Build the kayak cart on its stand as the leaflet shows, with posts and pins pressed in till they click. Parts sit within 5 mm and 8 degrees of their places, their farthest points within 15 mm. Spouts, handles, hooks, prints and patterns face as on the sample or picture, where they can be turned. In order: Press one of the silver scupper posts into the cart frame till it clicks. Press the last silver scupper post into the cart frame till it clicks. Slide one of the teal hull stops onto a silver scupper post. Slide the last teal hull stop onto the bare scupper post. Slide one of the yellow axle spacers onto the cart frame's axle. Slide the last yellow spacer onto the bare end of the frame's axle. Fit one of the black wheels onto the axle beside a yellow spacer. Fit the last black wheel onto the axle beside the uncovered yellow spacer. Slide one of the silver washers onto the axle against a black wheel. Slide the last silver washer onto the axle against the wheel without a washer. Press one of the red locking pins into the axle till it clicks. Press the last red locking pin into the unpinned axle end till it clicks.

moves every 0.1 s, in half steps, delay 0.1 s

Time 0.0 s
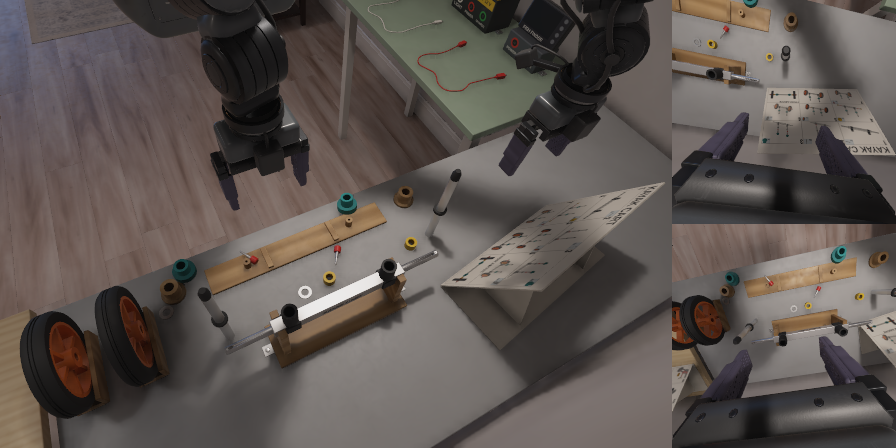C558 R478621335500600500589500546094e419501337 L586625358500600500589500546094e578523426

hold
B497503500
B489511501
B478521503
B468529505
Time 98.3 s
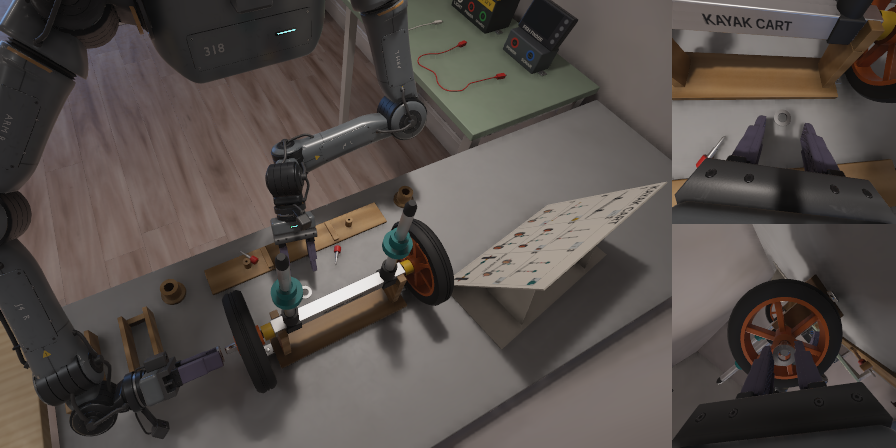C558 R453696293591502542477587545030e373630326 L488711345517576437404500474050e544662425

hold
hold
R507500504 L504516487e505498504
R514498509 L507530473e506500508
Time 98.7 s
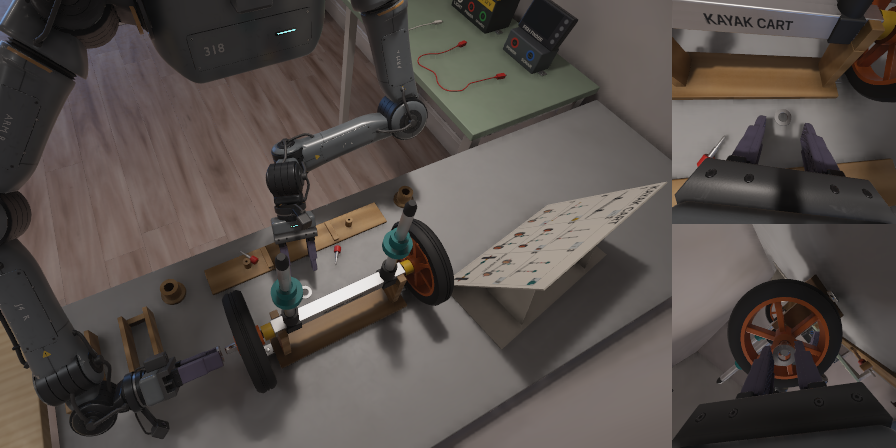C558 R453696293591502542477587545030e373630326 L488711345517575437403500474050e544662425

R517498507 L510536468e498504514
R511500506 L508536469500502500500e490508518
R507500504 L505530477
L506520483
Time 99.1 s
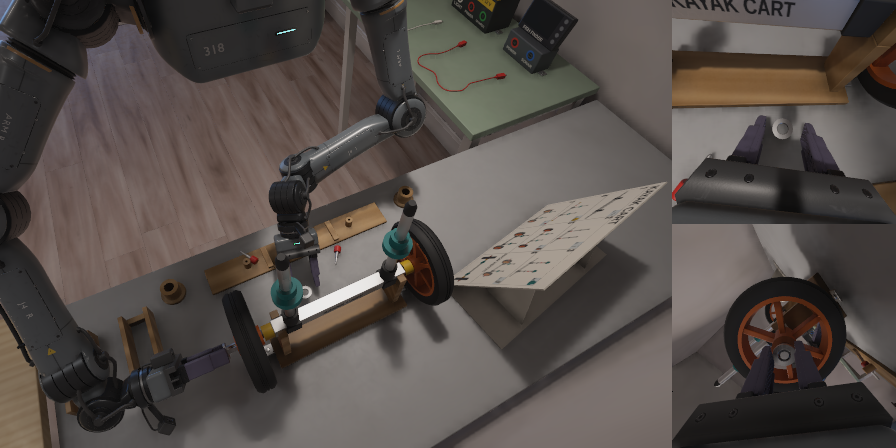C558 R456696295591502542477587545030e373630326 L490719338517576437403500474050e544663428

L506514487
L503512490
hold
hold
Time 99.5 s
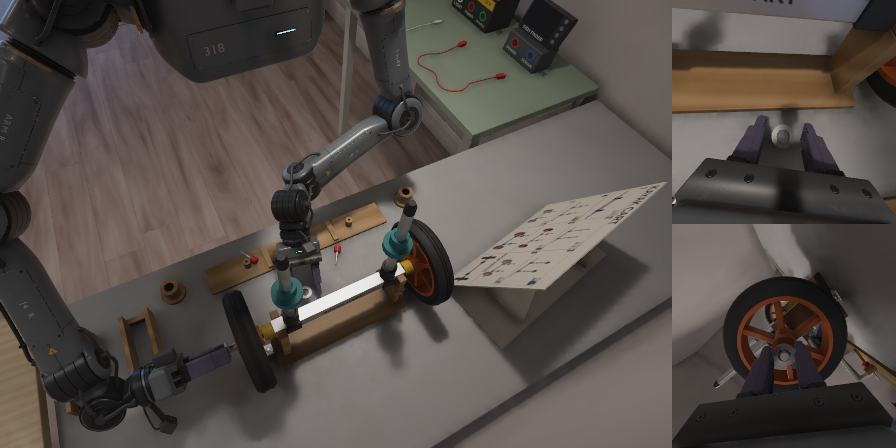C558 R456696295591502542477587545030e373630326 L491722335517575437403500474050e542664429

L500500500500500500460
L500500500500500500460
L500500500500500500460
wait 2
L500500500500500500465
hold
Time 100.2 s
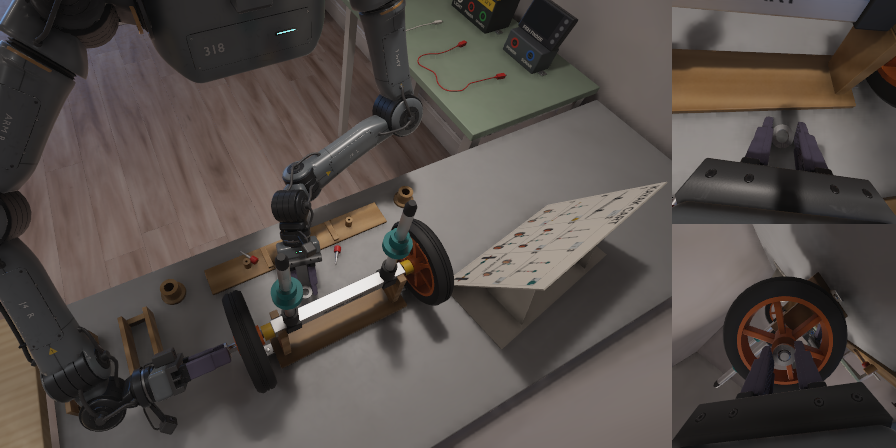C558 R456696295591502542477587545030e373630326 L491722335517575437403500474031e542664429

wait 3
R507500504
R515500507
R518500508
R517500507
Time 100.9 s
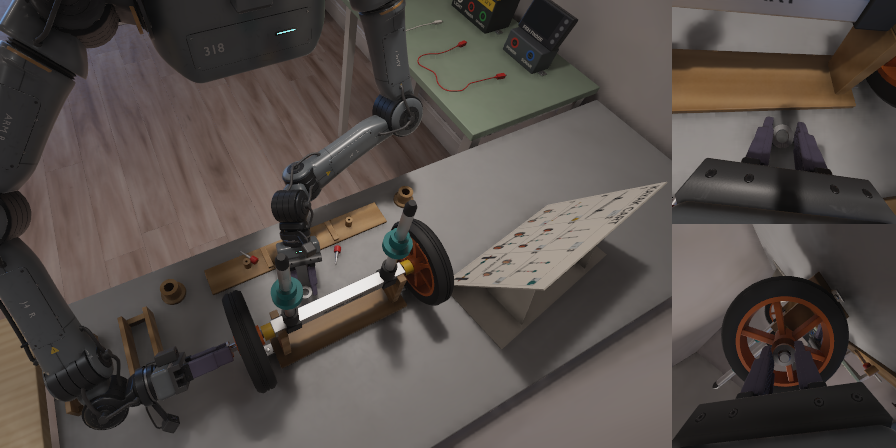C558 R458696296591502542477587545030e373630326 L491722335517575437403500474031e542664429

R513500506
R509500505
R507500504
L500500500
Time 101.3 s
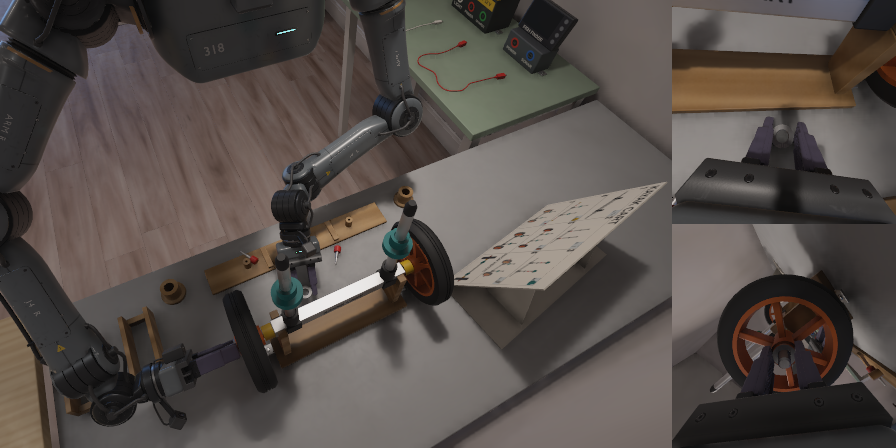C558 R461696297591502542477587544030e374630326 L490722335517575437403500474031e542664429

hold
hold
R501500503500500500511
hold
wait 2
